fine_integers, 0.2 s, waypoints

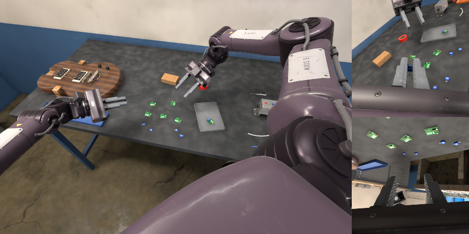R 510 -404 989, 10 80 -60, -98 -1 -18, 46. L 586 -166 1018, -17 -95 -25, -85 27 -45, 9. Camera 116 -50 1492, 47 -38 -79, -63 -78 0
50997,-40367,98878,-17052,15368,6575,4591,58630,-16650,101835,8920,-18250,12736,891

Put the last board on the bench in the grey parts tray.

52625,-40275,96318,-17068,18741,5951,4591,58836,-16340,101720,8830,-18276,12875,0
